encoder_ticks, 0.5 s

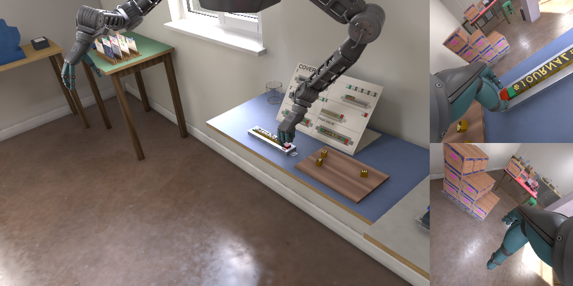R joints 37 46 -37 108 36 -78 39, 583 -254 430, 0 0 -100, 100 0 0, 96, tips 15 -12 123, 21 106 124, 4 106 125, -13 107 122. L joints -30 55 -64 99 -68 -44 117, 59 261 36, -1 0 -100, -98 17 1, 19, tips 15 -23 124, 15 -71 125, 6 -43 73, -10 -40 66. Torso joints 666. Base. Camera 1063 957 891, -54 -63 -56, -68 72 -14
2473,2577,1623,3278,2461,1155,2497,96,15,-12,123,21,106,124,4,106,125,-13,107,122,1711,2668,1317,3173,1279,1542,3379,19,15,-23,124,15,-71,125,6,-43,73,-10,-40,66,666,0,0,2048

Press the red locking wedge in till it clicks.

2473,2577,1623,3278,2461,1155,2497,96,15,-12,123,21,106,124,4,106,125,-13,107,122,1647,2797,1334,3376,1337,1469,3315,19,15,-23,124,15,-71,125,6,-43,74,-10,-40,66,666,0,0,2048
